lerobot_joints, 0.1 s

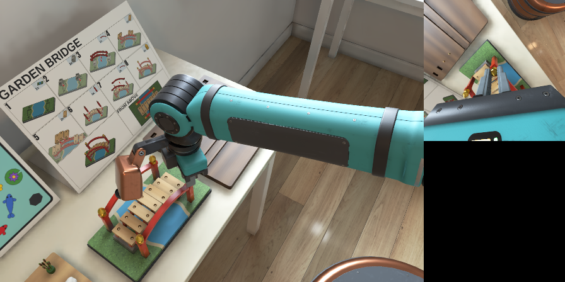R joints 7 -2 106 0 76 -53, 630 -66 119, 0 0 -100, -72 69 0, 14. Camera 427 311 786, 22 -58 -79, -94 -35 -1
{"j1.pos": 6.6, "j2.pos": -1.7, "j3.pos": 105.9, "j4.pos": -0.1, "j5.pos": 75.6, "j6.pos": -52.7, "grip.pos": 13}

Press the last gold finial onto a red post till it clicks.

{"j1.pos": 6.5, "j2.pos": -1.6, "j3.pos": 106.7, "j4.pos": -0.1, "j5.pos": 74.6, "j6.pos": -52.7, "grip.pos": 0}
